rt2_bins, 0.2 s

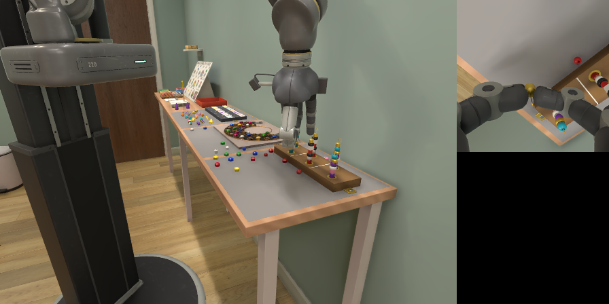R 516 215 930, -2 10 -99, -13 99 10, 4, tips 0 -17 158, 30 95 176, 0 11 161, -30 96 176. Base. Camera 693 -368 1138, -49 79 -36, 86 51 -3

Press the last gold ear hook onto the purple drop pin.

0 144 139 133 128 128 77 255 128 128 128 128 128 128 128 128 128 128 128 128 128 128 128
